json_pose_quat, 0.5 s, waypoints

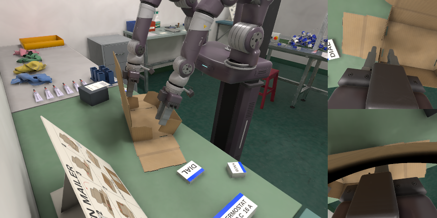R 480 -55 92, 23 6 -97, -7 -99 -8, 0. L 420 210 95, 39 2 -92, -6 -100 -5, 34. Base. Camera 679 837 545, -34 -79 -51, -92 38 2
{"right": {"position": [0.480, -0.055, 0.092], "rotation": [0.037, -0.992, 0.041, -0.112], "gripper": 0.000}, "left": {"position": [0.420, 0.210, 0.095], "rotation": [0.017, -0.980, 0.035, -0.196], "gripper": 0.034}, "base": [0.000, 0.000, 0.000]}

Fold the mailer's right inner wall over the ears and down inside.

{"right": {"position": [0.481, -0.055, 0.088]}, "left": {"position": [0.438, 0.209, 0.028], "rotation": [-0.006, -0.980, 0.036, -0.196], "gripper": 0.018}}
